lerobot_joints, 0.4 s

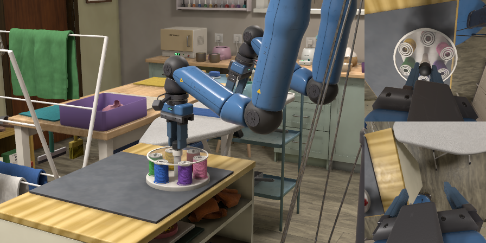R joints 17 2 123 6 -105 -14, 474 -312 191, 35 -1 -94, -1 -100 0, 94. L joints -13 6 107 0 -113 -95, 450 127 124, 0 0 -100, -95 31 0, 31. Torso joints 830. Base. Camera -384 1543 604, 48 -84 -24, -87 -50 -1
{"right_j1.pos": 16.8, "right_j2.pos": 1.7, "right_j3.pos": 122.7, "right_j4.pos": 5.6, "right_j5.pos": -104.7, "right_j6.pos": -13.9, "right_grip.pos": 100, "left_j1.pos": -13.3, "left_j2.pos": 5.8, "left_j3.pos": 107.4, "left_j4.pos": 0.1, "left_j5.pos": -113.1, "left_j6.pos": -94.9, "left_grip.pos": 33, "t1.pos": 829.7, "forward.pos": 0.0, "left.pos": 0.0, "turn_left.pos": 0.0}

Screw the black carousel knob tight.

{"right_j1.pos": 16.7, "right_j2.pos": 1.7, "right_j3.pos": 122.6, "right_j4.pos": 5.6, "right_j5.pos": -104.7, "right_j6.pos": -13.8, "right_grip.pos": 100, "left_j1.pos": -13.4, "left_j2.pos": 5.8, "left_j3.pos": 107.2, "left_j4.pos": 0.1, "left_j5.pos": -112.9, "left_j6.pos": -144.6, "left_grip.pos": 26, "t1.pos": 829.6, "forward.pos": -0.1, "left.pos": 0.0, "turn_left.pos": 0.0}
